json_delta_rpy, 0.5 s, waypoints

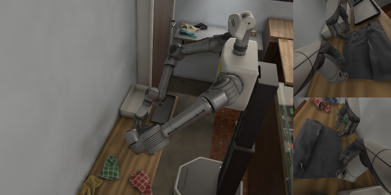R 551 36 31, -1 1 -100, 42 91 1, 32, tips 15 27 134, 25 75 135, 7 74 135, -11 75 131. L 554 212 32, -1 -2 -100, -43 90 -2, 32, tips 15 -27 134, 24 -74 135, 7 -75 135, -12 -76 132. Base. Camera 178 1222 1371, 21 -72 -66, -96 -29 1

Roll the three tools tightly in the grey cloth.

{"right": {"position": {"x": 3.8, "y": 1.0, "z": -3.4}, "rotation": {"roll": -0.1, "pitch": -0.8, "yaw": 14.8}, "thumb": {"thumb_x": 0.1, "thumb_y": 0.6, "thumb_z": 0.1}, "index": {"index_x": 0.0, "index_y": -0.3, "index_z": 0.0}, "middle": {"middle_x": 0.0, "middle_y": -0.2, "middle_z": 0.0}}, "left": {"position": {"x": 3.9, "y": -3.5, "z": -4.3}, "rotation": {"roll": 0.0, "pitch": -0.6, "yaw": -15.0}, "thumb": {"thumb_x": 0.0, "thumb_y": -0.1, "thumb_z": 0.0}, "index": {"index_x": 0.0, "index_y": 0.1, "index_z": 0.0}, "middle": {"middle_x": 0.0, "middle_y": 0.1, "middle_z": 0.0}, "ring": {"ring_x": 0.0, "ring_y": 0.1, "ring_z": 0.0}}}
